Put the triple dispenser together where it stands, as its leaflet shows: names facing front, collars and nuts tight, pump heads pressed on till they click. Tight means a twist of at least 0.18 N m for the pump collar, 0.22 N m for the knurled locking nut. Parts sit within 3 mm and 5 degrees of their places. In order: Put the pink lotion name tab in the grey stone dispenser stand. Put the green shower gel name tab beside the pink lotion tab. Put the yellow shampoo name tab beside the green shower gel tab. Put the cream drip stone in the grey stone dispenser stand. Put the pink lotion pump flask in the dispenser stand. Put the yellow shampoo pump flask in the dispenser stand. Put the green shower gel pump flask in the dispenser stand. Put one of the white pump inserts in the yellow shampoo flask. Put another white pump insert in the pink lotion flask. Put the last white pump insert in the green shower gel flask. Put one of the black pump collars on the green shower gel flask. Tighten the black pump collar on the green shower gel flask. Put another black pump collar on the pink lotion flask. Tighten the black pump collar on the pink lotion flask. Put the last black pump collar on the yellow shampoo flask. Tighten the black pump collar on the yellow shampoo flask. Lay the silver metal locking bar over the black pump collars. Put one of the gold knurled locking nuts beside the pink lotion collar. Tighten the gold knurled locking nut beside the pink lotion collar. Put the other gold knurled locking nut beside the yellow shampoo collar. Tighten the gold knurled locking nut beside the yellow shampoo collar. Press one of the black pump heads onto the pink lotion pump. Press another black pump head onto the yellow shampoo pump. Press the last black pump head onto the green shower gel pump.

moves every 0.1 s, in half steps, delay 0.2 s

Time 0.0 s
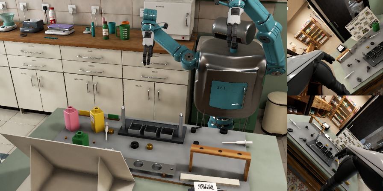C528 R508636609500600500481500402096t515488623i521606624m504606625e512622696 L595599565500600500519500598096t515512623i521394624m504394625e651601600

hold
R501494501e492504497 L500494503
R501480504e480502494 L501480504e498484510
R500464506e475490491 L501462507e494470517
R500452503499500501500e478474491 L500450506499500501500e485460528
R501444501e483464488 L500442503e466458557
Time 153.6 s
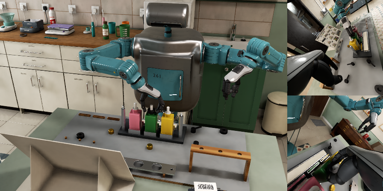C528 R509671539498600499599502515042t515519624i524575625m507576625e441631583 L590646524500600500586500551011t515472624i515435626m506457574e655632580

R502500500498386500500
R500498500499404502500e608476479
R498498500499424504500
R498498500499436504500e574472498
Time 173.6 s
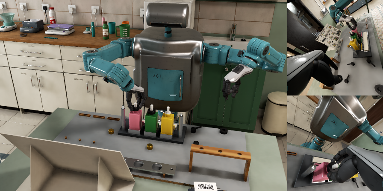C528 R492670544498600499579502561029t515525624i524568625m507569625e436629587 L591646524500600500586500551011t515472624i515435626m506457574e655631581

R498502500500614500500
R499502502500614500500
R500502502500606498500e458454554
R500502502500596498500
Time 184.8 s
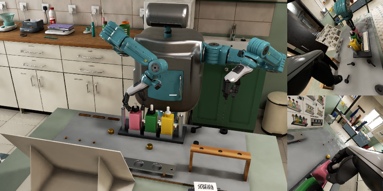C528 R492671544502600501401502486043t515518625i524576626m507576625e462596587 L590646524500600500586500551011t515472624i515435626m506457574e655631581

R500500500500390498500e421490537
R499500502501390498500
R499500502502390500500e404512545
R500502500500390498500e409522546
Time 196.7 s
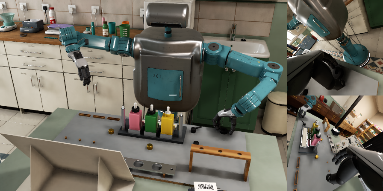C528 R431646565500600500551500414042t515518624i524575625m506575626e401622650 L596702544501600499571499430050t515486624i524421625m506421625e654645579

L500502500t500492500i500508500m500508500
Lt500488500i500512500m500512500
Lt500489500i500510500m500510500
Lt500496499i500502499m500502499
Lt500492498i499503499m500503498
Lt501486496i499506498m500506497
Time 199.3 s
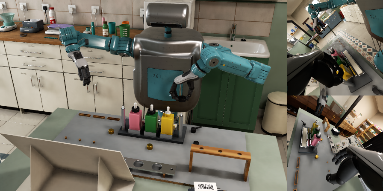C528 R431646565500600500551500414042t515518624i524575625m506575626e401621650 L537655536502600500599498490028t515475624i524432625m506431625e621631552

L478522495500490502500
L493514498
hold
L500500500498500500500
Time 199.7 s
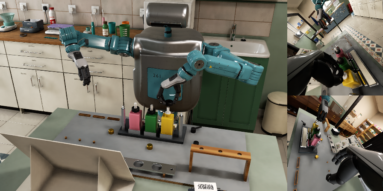C528 R431646565500600500551500414042t515518624i524575625m506575626e401621650 L528659535501600501600499501028t515475624i524432625m506431625e617632550

L500500500
hold
hold
hold
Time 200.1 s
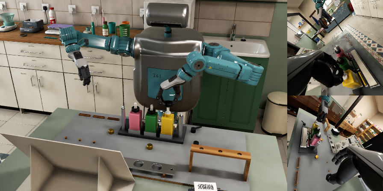C528 R431646565500600500551500414042t515518624i524575625m506575626e401621650 L528660535500600500600500501028t515475624i524432625m506431625e617632550

L500508500
L500516498500500498500
L500522498
L498524499500500498500
L498520500500500498500
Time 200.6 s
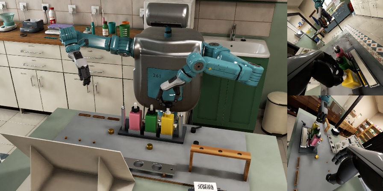C528 R431646565500600500551500414042t515518624i524575625m506575626e401621650 L528662535501600500600499501028t515475624i524432625m506431625e617634550

L500512500
L500506500
hold
hold
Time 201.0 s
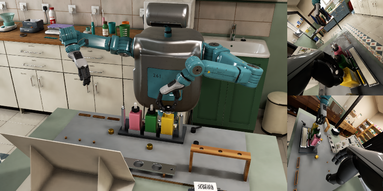C528 R431646565500600500551500414042t515518624i524575625m506575626e401621650 L527666535502600500600498501028t515475624i524432625m506431625e617635550

hold
L500508500
L500518500
L500522500
L500520500500504500500
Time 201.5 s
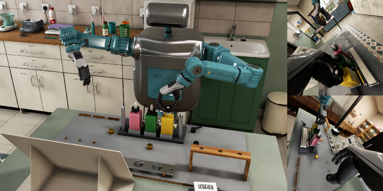C528 R431646565500600500551500414042t515518624i524575625m506575626e401621650 L527667535502600500600498501028t515475624i524432625m506431625e617636551

L500512500500528500500
L500506500500556500500
L502504500500584498500
L502504500500604498500e427502482
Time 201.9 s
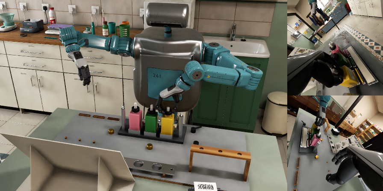C528 R431646565500600500551500414042t515518624i524575625m506575626e401621650 L527670535502600499599498487028t516475624i524432625m506432625e615639550

L500504500500612500500
L500502500500614500500
L500502500500614498500e393478494
L500504502500614498500e403446502
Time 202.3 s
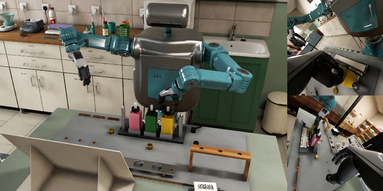C528 R431646565500600500551500414042t515518624i524575625m506575626e401621650 L527670535500600498563498423028t516475624i524432625m506432625e597639546

R500500500 L500502502500614498500e410424511
L502502500498614499500e414416518
L501502498498614499500e423416528
L501502498500610498500e434428531
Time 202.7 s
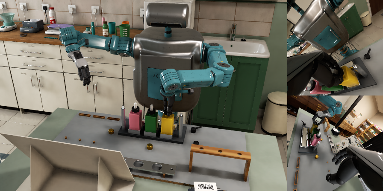C528 R431646565500600500551500414042t515518624i524575625m506575626e401621650 L527670535498600498484498401028t516475624i524432625m506432625e578625548

L501502498500594498500e457450525
L502502500500574498500i500506499e479470516
L502502500500542500500
hold
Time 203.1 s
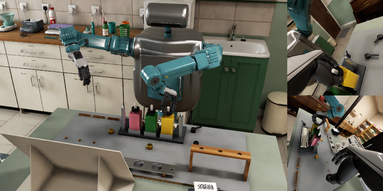C528 R431646565500600500551500414042t515518624i524575625m506575626e401621650 L528670535498600500421498438028t516475624i524432625m506432625e568614553

L500502500498502500500
hold
hold
L500502498500500500500t500489497i499505499m500505499
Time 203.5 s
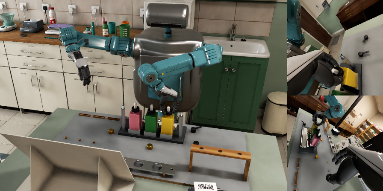C528 R431646565500600500551500414042t515518624i524575625m506575626e401621650 L528670535498600500414498449028t516475624i524432625m506432625e568613553

Lt500496500i500502500m500502500
L500502500500500500500t500501500i500499500m500499500
L500502500500496500500t500501500i500499500
L500502500500472500500t500501500i500498500m500498500
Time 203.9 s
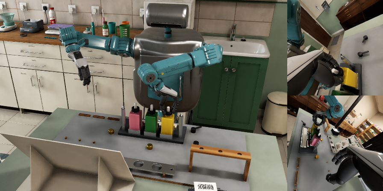C528 R431646565500600500551500414042t515518624i524575625m506575626e401621650 L528670535498600500414498449030t516477625i525432625m506431625e568613553

L500502500500444500500t500502500i500497500m500497500e509508496
L502500500500416500500t500505500i500495500m500495500
L500500500498398500500e542508485
L500500500500392500500t500503500i499497500m500497500
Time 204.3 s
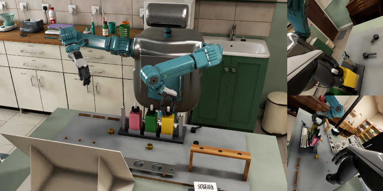C528 R431646565500600500551500414042t515518624i524575625m506575626e401621650 L528671535498600499439498421037t516480624i525428625m506428625e570615552

L500500500500390500500t500501500
L500500500500388502500e599508483
L500498500500388502500i500499500e615518489
L502498501500390502500
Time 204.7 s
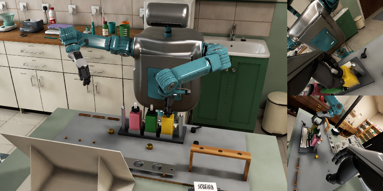C528 R431646565500600500551500414042t515518624i524575625m506575626e401621650 L527671535500600497516497401042t515482624i524425625m506425625e586616549

L500498502500390502500
L500500502500390502500e597470523
L500498500499390502500
L500498500499394502500e553434538
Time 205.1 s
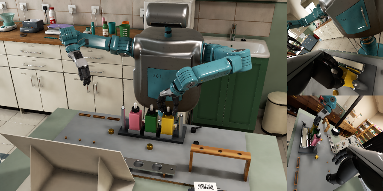C528 R431646565500600500551500414042t515518624i524575625m506575626e401621650 L528671535502600498584497445043t515482624i524424625m506425625e608614551

L499498502499402502500
L499498502500412502500
L499500502500424500500e460392554
L498500500500430500500
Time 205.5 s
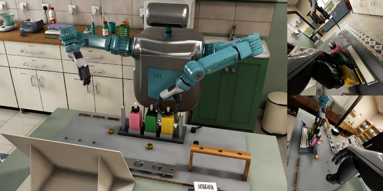C528 R431646565500600500551500414042t515518624i524575625m506575626e401621650 L528671535503600500599497516043t515482624i524424625m506425625e614598559

L500498500498436500500e418402566
L502498501500446500500e442442546
L502500500500452500500e464470528
L501500498500454500500e475486515
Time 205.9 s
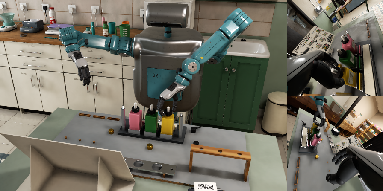C528 R431646565500600500551500414042t515518624i524575625m506575626e401621650 L528671535503600501581497558043t515482624i524424625m506425625e600579571

L498498500500454500500e486498502
L498498500500440500500e490510486
L498500500500414500500e480526470
L498502499500396500500e465538459
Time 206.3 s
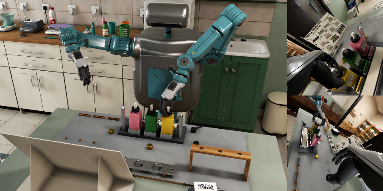C528 R431646565500600500551500414042t515518624i524575625m506575626e401621650 L528670535502600502554497584043t515482624i524424625m506425625e596578572

L498500499498390500500e453550452
L500500500498388500500e445564448
L500502502500388500500e441576449
L500504502502388500500
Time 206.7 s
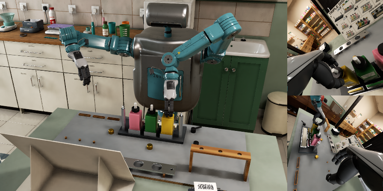C528 R431646565500600500551500414042t515518624i524575625m506575626e401621650 L527670535500600502477498597043t515482624i524424625m506425625e587588562

L500504502502388500500
L499500502501390498500e429524504
L500500500501390498500
L498500500500400500500
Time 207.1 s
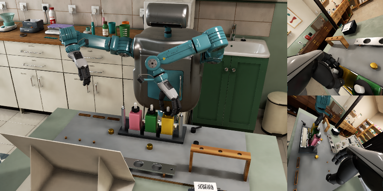C528 R431646565500600500551500414042t515518624i524575625m506575626e401621650 L528670535498600502413498549043t515482624i524424625m506425625e573598559

L500502500500418500500
L500502500500446500500
L500502500500476500500
L500500500500494500500
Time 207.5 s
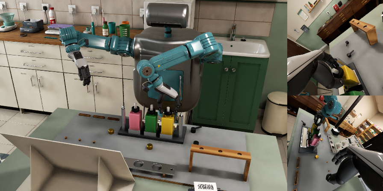C528 R431646565500600500551500414042t515518624i524575625m506575626e401621650 L527671535498600501401498490043t515482624i524424625m506425625e566604558

hold
hold
L500500500500502500500t500494500i500505500m500505500
Lt500489500i500511500m500510500
L500500500500502500500t500495499i500501500m500501500
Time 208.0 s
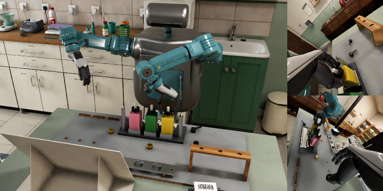C528 R431646565500600500551500414042t515518624i524575625m506575626e401621650 L527671535498600501401498487043t515482624i524425625m506425625e566604557

L500500500500506500500t499500500i500500501m500501500
L500500500500528500500t500495499i500503499m500502499
L500500500500556500500t501488498i499508499m500507499
L500500500500582500500t501482495i499510497m500509497
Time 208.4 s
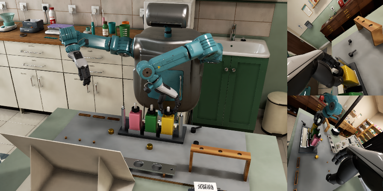C528 R431646565500600500551500414042t515518624i524575625m506575626e401621650 L527671535498600501400498492033t515477624i524428626m506430625e567603558

L500500500500602500500t501482495
L500500500500610500500i499509498m500509497
L500500500500610500500
L500500500500610502500
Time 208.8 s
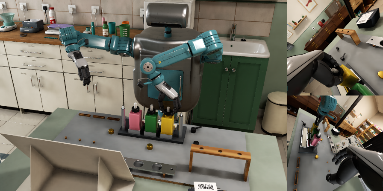C528 R431646565500600500551500414042t515518624i524575625m506575626e401621650 L527671535499600502416498554028t516474624i524431625m506432625e576598557

L500500502500610502500
L500500502500610500500e598502496
L500500502502610500500
L500500502502612500500e603524500
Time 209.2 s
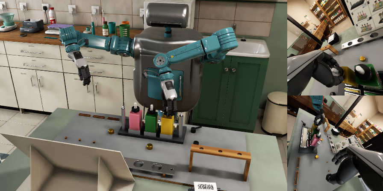C528 R431646565500600500551500414042t515518624i524575625m506575626e401621650 L527671535500600502483498599028t516474624i524431625m507432625e594597556

L502502500502610501500
L502502500500600502500
L502502500500590502500
L501502498502584500500
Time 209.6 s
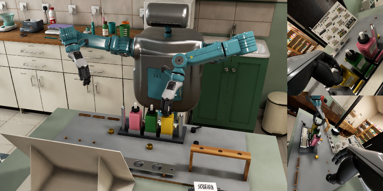C528 R431646565500600500551500414042t515518624i524575625m506575626e401621650 L528671535502600501560498580028t516474624i524431625m507432625e614604556

L501502498502582500500
L500500498500584500500e510568483
L500500500500590500500e497592474
L502502500500596500500e474588472
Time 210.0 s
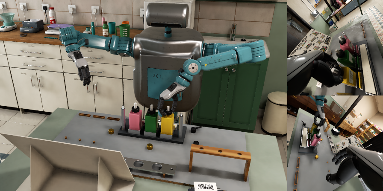C528 R431646565500600500551500414042t515518624i524575625m506575626e401621650 L528671535503600500596498529028t516474624i524431625m507432625e620615554

L501502498500602500500t499483495
L500502500500608500500
L500502500500612498500
L500502500500614498500e397504483
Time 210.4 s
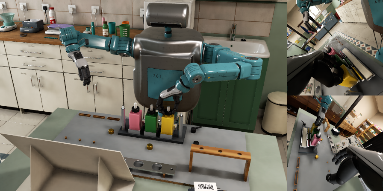C528 R431646565500600500551500414042t515518624i524575625m506575626e401621650 L528671535502600499591498458028t516474624i524431625m507432625e611629549

L498502500498612499500e392488490
L498500499498612499500
L500500498498612499500e395482508
L500502500498612499500e407462516
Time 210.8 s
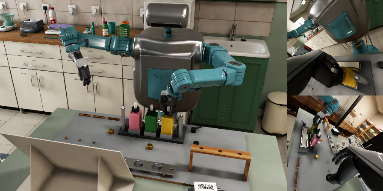C528 R431646565500600500551500414042t515518624i524575625m506575626e401621650 L528671535499600498530498405028t515474624i524431625m507432625e589630546

L500500500498612499500e418436525
L500500498497612497500e428426533
L501500498495602497500t502482495e452438529
L501500498496584499500
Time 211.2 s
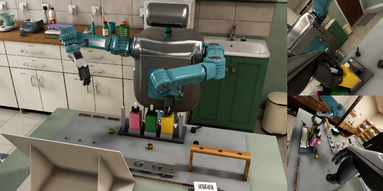C528 R431646565500600500551500414042t515518624i524575625m506575626e401621650 L527671535497600500450498414028t515474624i524431625m507432625e571619551

L501500498498558499500e492480510
L501500498500526498500
hold
hold
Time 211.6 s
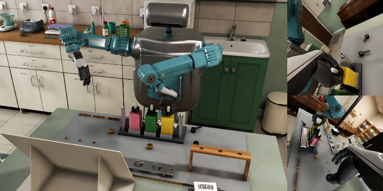C528 R431646565500600500551500414042t515518624i524575625m506575626e401621650 L527671535498600500413498451028t515474624i524431625m507432625e567614553

hold
hold
L500500500500502500500t501487497i499507499m500506498
Lt500495499i500502499m500502499
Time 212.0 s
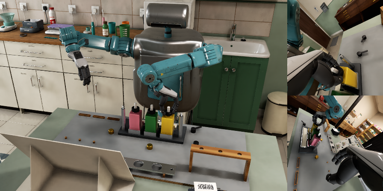C528 R431646565500600500551500414042t515518624i524575625m506575626e401621650 L527671535498600500412498452028t515474624i524431625m507432625e567614553

Lt500501500i500499500m500499500
L500500500498496500500t500501500i500499500m500499500
L500500500498474500500t500502500i500498500m500498500
L500500500500446500500t500502500i500498500m500498500
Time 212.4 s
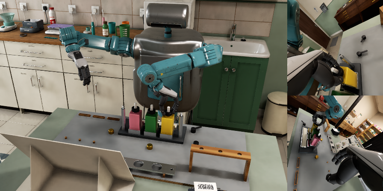C528 R431646565500600500551500414042t515518624i524575625m506575626e401621650 L527671535498600500413498452031t516477624i525430626m507431625e568613553

L500500500500418500500t500505500i500495500m500495500e516510492
L500500500500400500500
L502500500500392502500i499497500e553502482
L502502500500390502500
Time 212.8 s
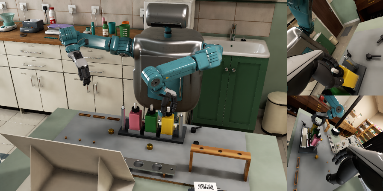C528 R431646565500600500551500414042t515518624i524575625m506575626e401621650 L527671535499600498451497413040t515481624i525425626m507426625e572616551

L502500500500388500500m500499500e595504484
L500498500500388500500e606514487
L500498500500390502500
L502498500500390502500e611504507
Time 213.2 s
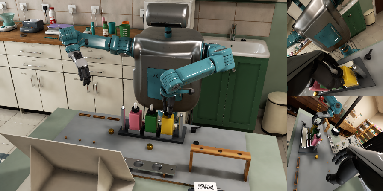C528 R431646565500600500551500414042t515518624i524575625m506575626e401621650 L527671535501600497532497405042t515482624i524424626m507425625e590617548

L502498501500390502500
Re500500500 L500498502499390502500e586462530
L499500502499394502500
L499498502499398502500e536420542
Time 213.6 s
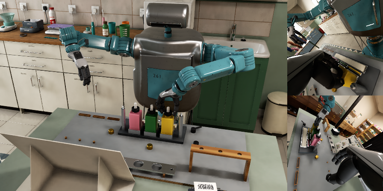C528 R431646565500600500551500414042t515518624i524575625m506575626e401621650 L528671535503600498591497459043t515482624i524424626m507424625e611613552

L500500500499408502500
L499500502500416500500e462384555
L499500502500422500500
L500498500500436500500e415392569
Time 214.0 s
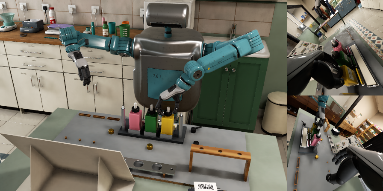C528 R431646565500600500551500414042t515518624i524575625m506575626e401621650 L528672535503600500596497527043t515482624i524424626m507424625e612594561

L502498501500448500500e440440546
L502500500500452500500e462468528
L500500500500454502500e475484515
L498500500500448500500e487500499
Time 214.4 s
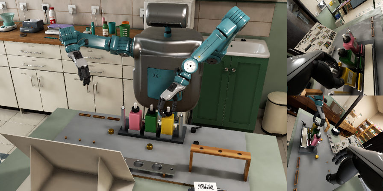C528 R431646565500600500551500414042t515518624i524575625m506575626e401621650 L528671535503600501577497564043t515482624i524424626m507424625e598578572

L498498499500424500500e489518480
L500500498498402500500e477532465
L500500498498392500500e460542457
L498500500500388500500e448558449
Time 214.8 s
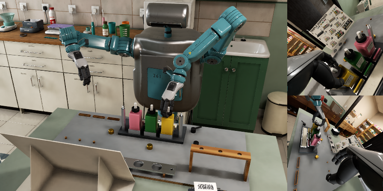C528 R431646565500600500551500414042t515518624i524575625m506575626e401621650 L528671535502600502532497595043t515482624i524424626m507424625e594581568

L498500500500388500500e443570448
L500502500502390500500e433558465
L500502502502390500500
L499502504501388498500
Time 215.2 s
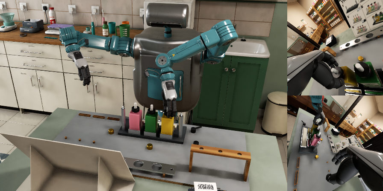C528 R431646565500600500551501414042t515518624i524575625m506575626e401621650 L527671534499600502453497588043t515482624i524424626m507424625e583593559

L499502502500390498500
L500502498500394500500e447528501
L500500500500410500500e465536492
L498500500500434500500
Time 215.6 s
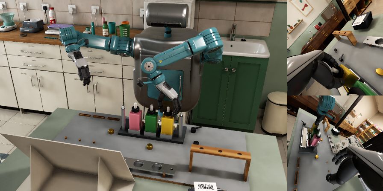C528 R431646565500600500551500414042t515518624i524575625m506575626e401621650 L527671535498600501403498525043t515482624i524424626m507424625e569599559

L500502500500464500500e495526489
hold
hold
hold
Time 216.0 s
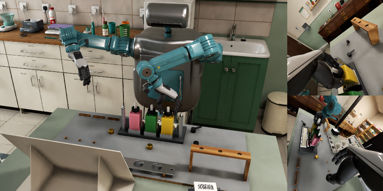C528 R431646565500600500551500414042t515518624i524575625m506575626e401621650 L527671535498600501400498493043t515482624i524424626m507424625e567605557

Lt500497500i500504500m500503500
L500500500500502500500t500491500i500509500m500509500
Lt500488500i500512500m500512500
L500500500500506500500t500498500i500502500m500501500
